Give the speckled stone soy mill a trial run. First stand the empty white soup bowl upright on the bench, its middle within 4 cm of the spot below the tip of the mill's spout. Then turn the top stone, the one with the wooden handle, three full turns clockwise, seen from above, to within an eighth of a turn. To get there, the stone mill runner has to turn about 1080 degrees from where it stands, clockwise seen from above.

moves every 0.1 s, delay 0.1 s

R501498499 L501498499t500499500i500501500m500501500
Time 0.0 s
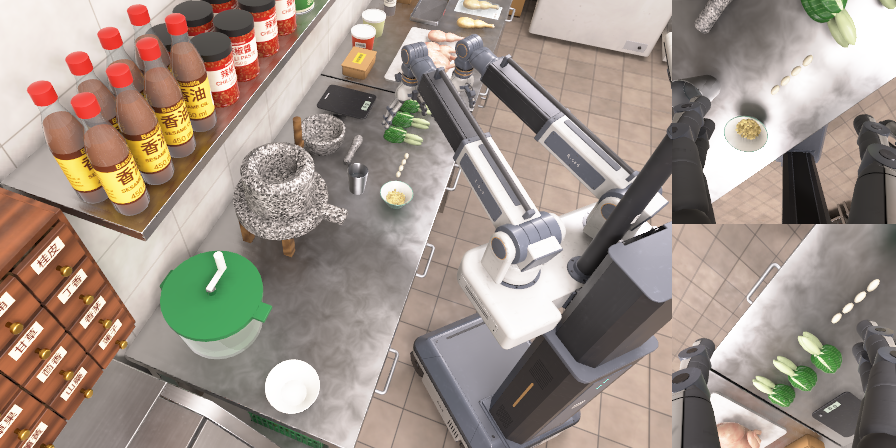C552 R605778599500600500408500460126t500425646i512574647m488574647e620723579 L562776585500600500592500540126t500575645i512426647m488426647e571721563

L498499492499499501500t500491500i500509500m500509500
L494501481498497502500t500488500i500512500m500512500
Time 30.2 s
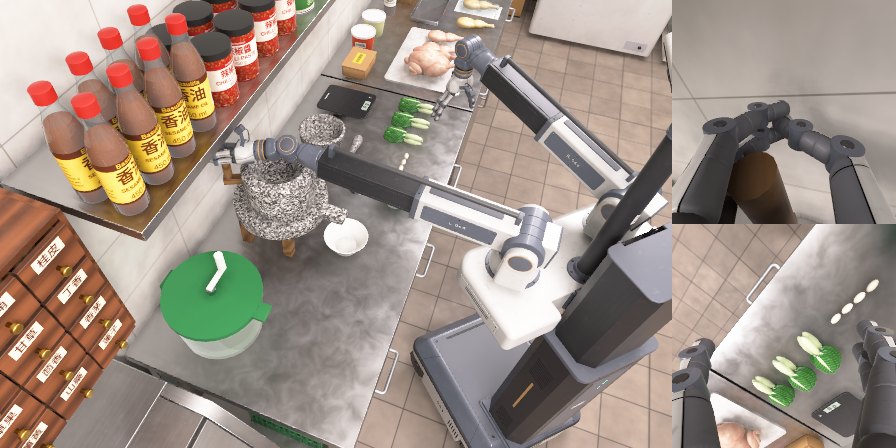C552 R605778599500600500408500460126t500425646i512574647m488574647e620723579 L409750519401512508511524597000t500497639i512498644m488499644e493744503

L527497556500508500500t500493496i500507497m500510496
L533498552500507500500t500499499i500502499m500505499
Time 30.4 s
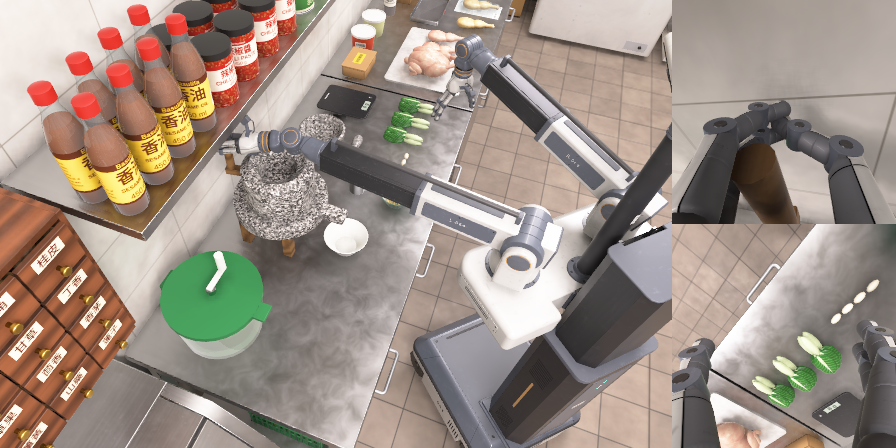C552 R605778599500600500408500460126t500425646i512574647m488574647e620723579 L413750528402512513515524596000t500497639i512498644m488498644e494744506

L539498548500505500500t500505502i500498501m500500501
L545497542500504500500t500508503i500495502m500498502
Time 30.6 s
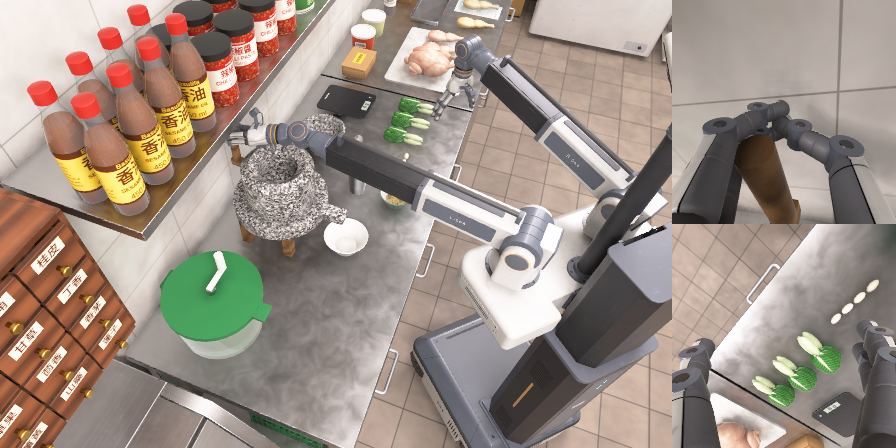C552 R605778599500600500408500460126t500425646i512574647m488574647e620723579 L419750537402512518520524595000t500499640i512496645m488497646e498744512

L552497535
L556497528
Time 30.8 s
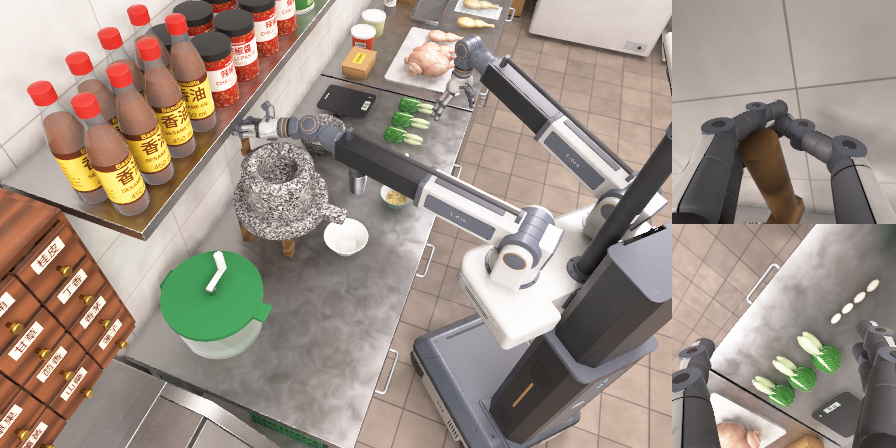C552 R605778599500600500408500460126t500425646i512574647m488574647e620723579 L430750546403513520523524594000t500503641i512493646m488492648e510744519

L559498521t500498499i500503499m500508497
L561498513500499500500t500484491i500514493m500519490
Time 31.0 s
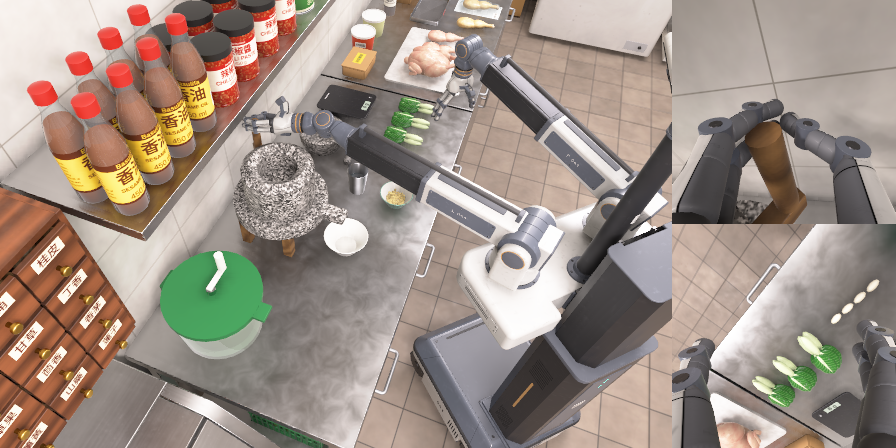C552 R605778599500600500408500460126t500425646i512574647m488574647e620723579 L438750550403513520523524594000t500505642i512491647m488491649e514744521

L560498505500497500500t500474482i500523487m500529483
L557499498501496500500t500476483i500523487
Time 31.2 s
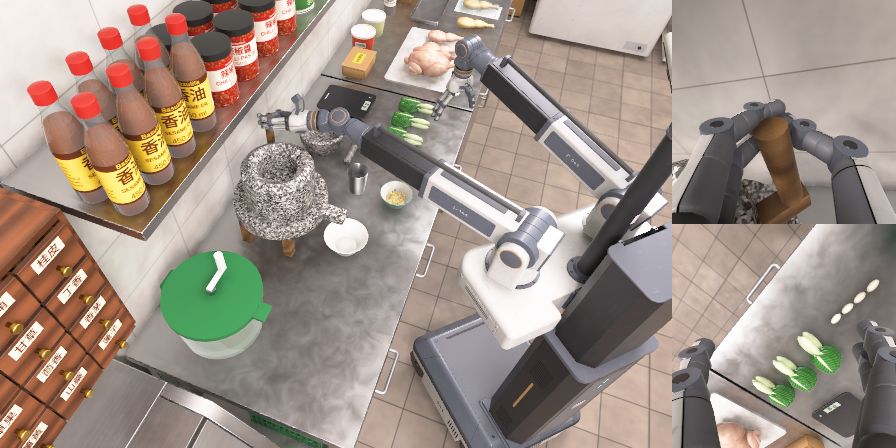C552 R605778599500600500408500460126t500425646i512574647m488574647e620723579 L452750552403513519522524595000t500500640i512496644m488498645e530743523

L550499490500495500500t500478485i500519490m500522488
L541498486500496500500t500479486i500517491
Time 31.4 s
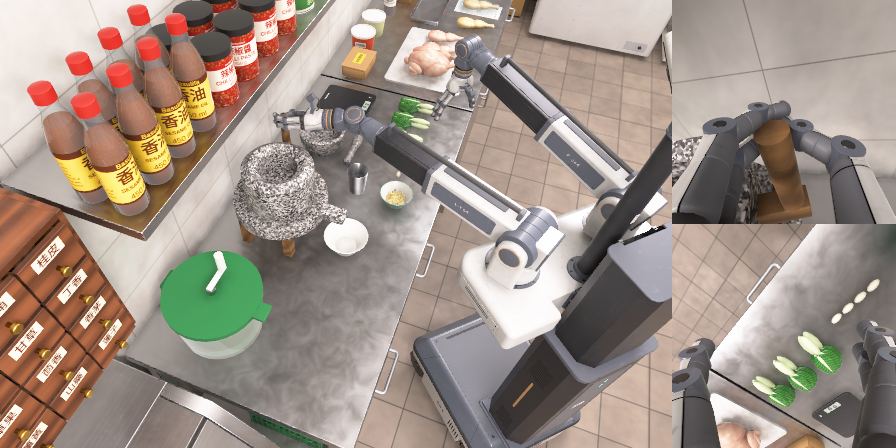C552 R605778599500600500408500460126t500425646i512574647m488574647e620723579 L460750551402513518520523595000t500498639i512498643m488499645e535744523

R501498499 L527498487500496500500t500478486
L514498492
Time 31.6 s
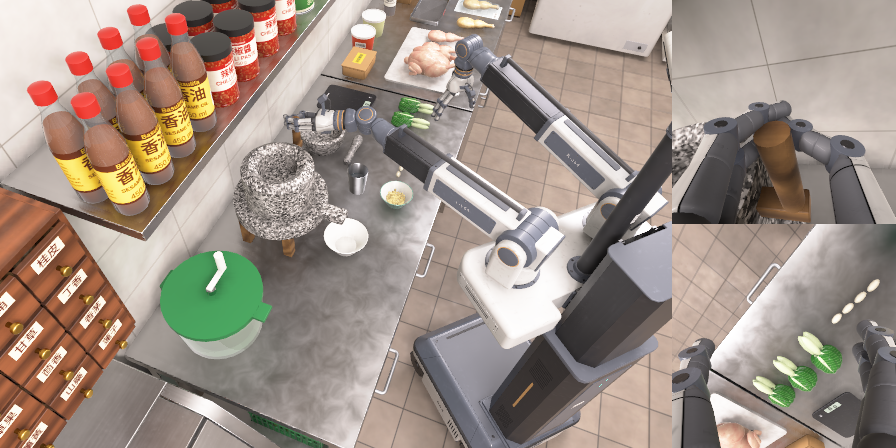C552 R605778599500600500408500460126t500425646i512574647m488574647e621723579 L468750549402513514517524596000t500498639i512498644m488500645e545744521

Lm500520488
Lt500478485i500517490
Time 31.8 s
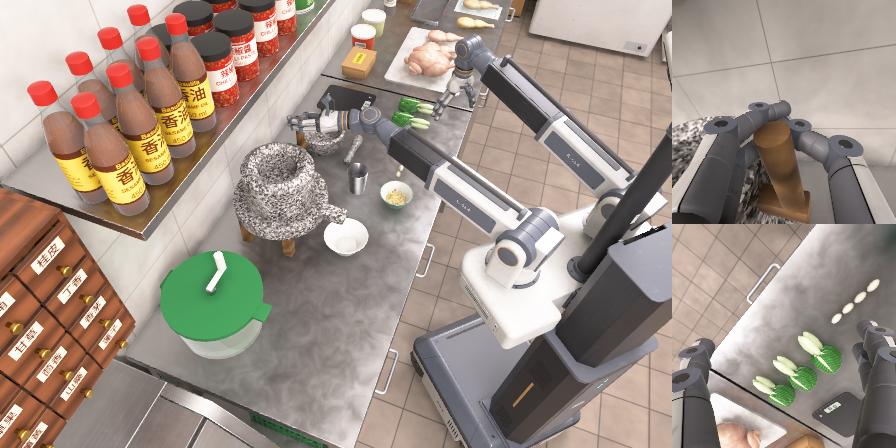C552 R605778599500600500408500460126t500425646i512574647m488574647e620723579 L468750548402513513516524596000t500498640i512498644m488499645e546744522

Li500518490
L501493497t500488493i500509495m500511494
L499484497t500500499i500501500m500501500
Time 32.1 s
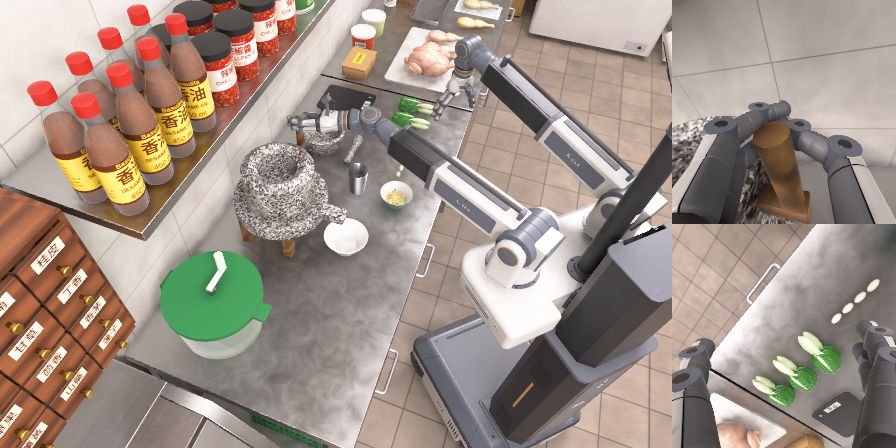C552 R605778599500600500408500460126t500425646i512574647m488574647e620723579 L468749548402513513516524596000t500498640i512498644m488499645e545743522

L499472496t500502500i500499500m500499500
L500463495t500503500i500498500m500498500
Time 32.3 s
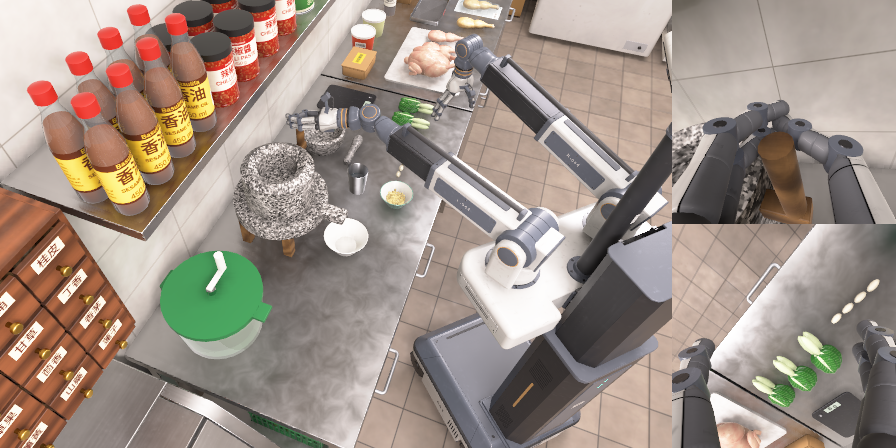C552 R605778599500600500408500460126t500425646i512574647m488574647e620723579 L468746548402513513516524596000t500499640i512496645m488498646e545742522

L508464490t500504500i500497499m500496499
L522474483t500517504i500487501m500485500
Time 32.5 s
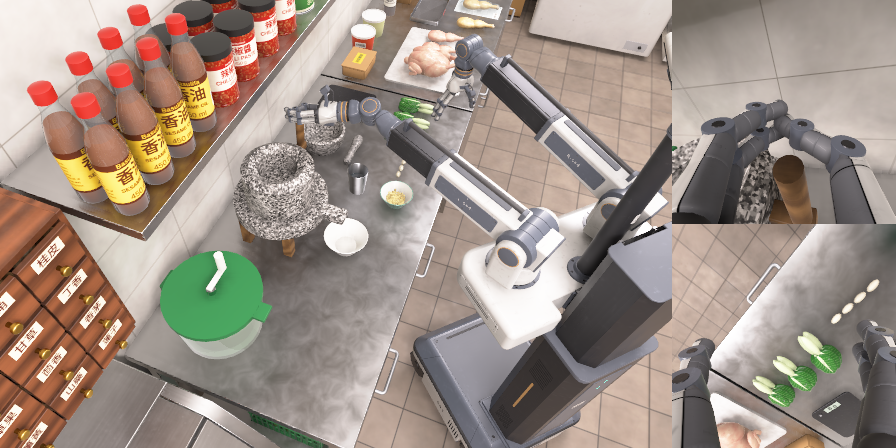C552 R605778599500600500408500460126t500425646i512574647m488574647e620723579 L468737546402513513516524596000t500500640i512495645m488496646e546733520

R501499499 L534483476t500527505i500479501m500477500
L539487473t500527505i500478502m500476501
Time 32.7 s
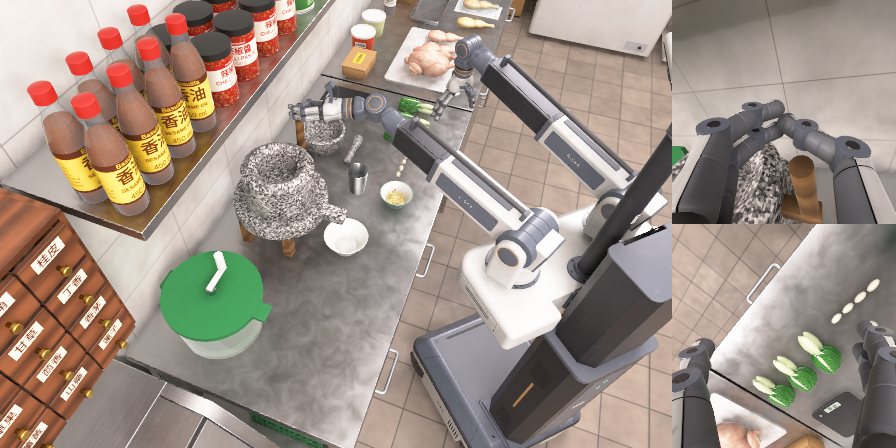C552 R605778599500600500408500460126t500425646i512574647m488574647e620723579 L475734542402513513516524596010t500513643i512485646m488486646e552731515

L539489473t500518502
L538489474t500509501i500492501
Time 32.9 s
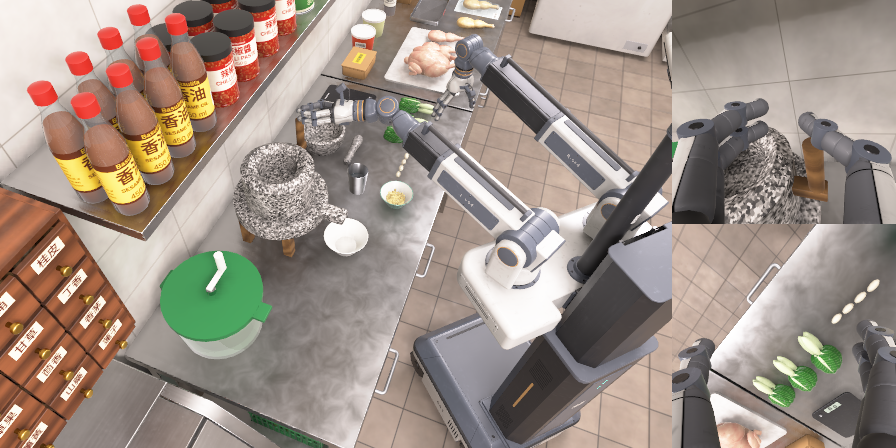C552 R605778599500600500408500460126t500425646i512574647m488574647e620723579 L481732537402513513516524596033t500525645i512475646m488475646e555730512

L530491479i500496500
L516495489500500501500
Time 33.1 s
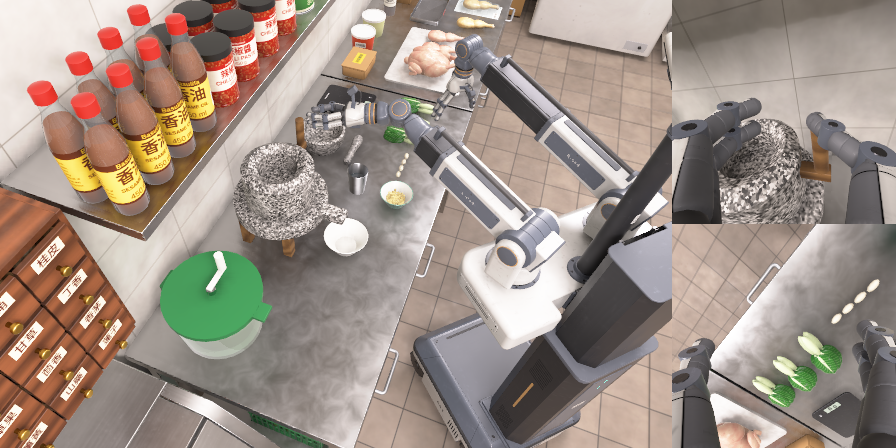C552 R605778599500600500408500460126t500425646i512574647m488574647e620723579 L488730532402513514516524596042t500530645i512471647m488470646e563729507

Lt500501500
hold
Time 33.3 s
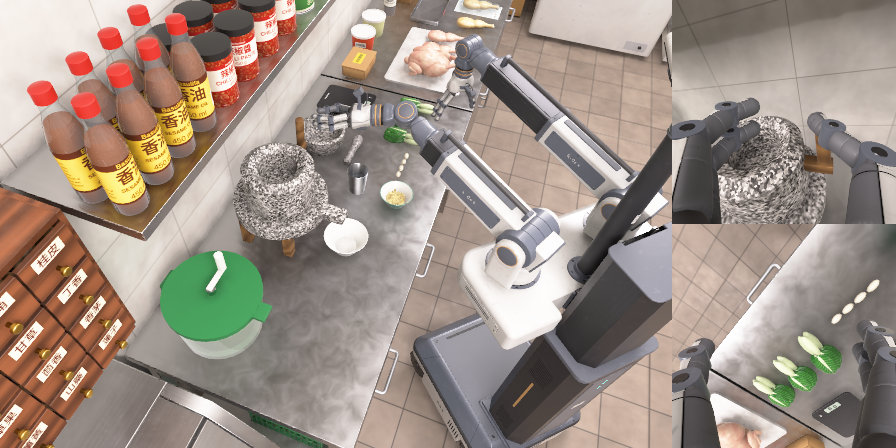C552 R605778599500600500408500460126t500425646i512574647m488574647e620723579 L491730531402512514516524596044t500531645i512470646m488470646e567729504

hold
L501498499
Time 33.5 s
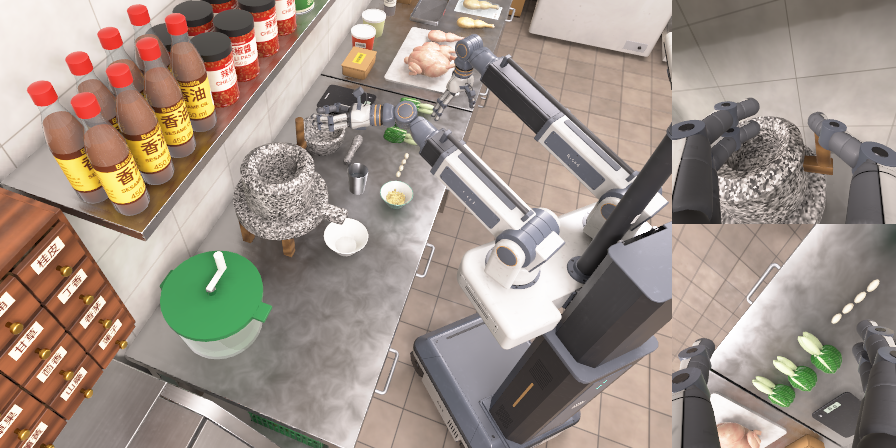C552 R605778599500600500408500460126t500425646i512574647m488574647e620723579 L490730531402512514516524596044t500531645i512470646m488470646e566729504

hold
hold
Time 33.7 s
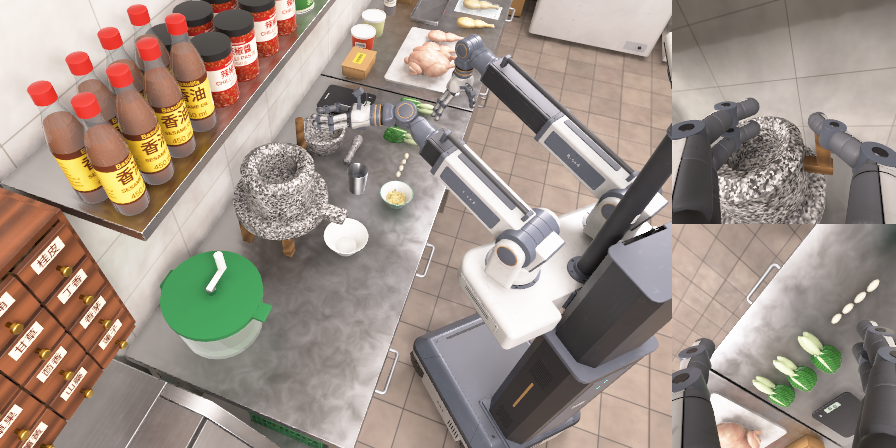C552 R605778599500600500408500460126t500425646i512574647m488574647e620723579 L490730531402512514516524596045t500531645i512470646m488470646e566729504

hold
hold
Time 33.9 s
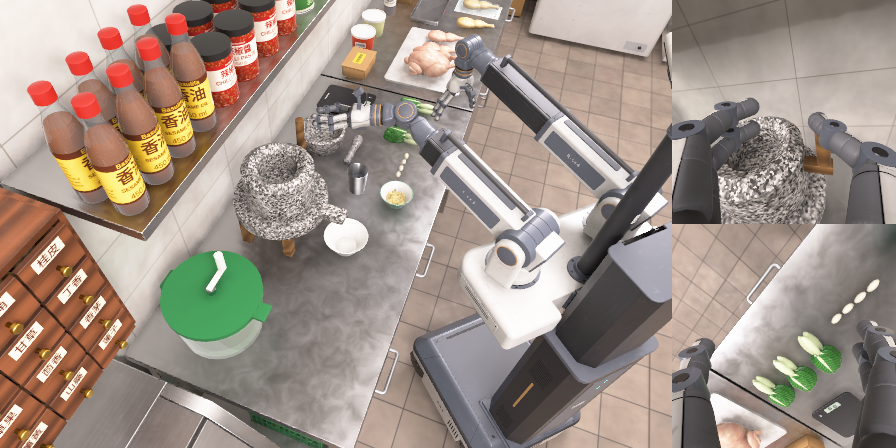C552 R605778599500600500408500460126t500425646i512574647m488574647e620723579 L490730531402512514516524596045t500531645i512470646m488470646e566729504

hold
hold
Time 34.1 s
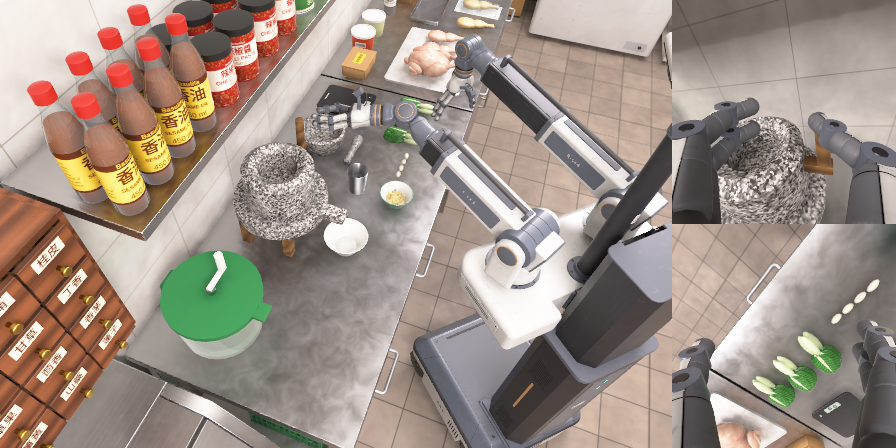C552 R605778599500600500408500460126t500425646i512574647m488574647e620723579 L490730531402512514516524596045t500531645i512470646m488470646e566729504

done
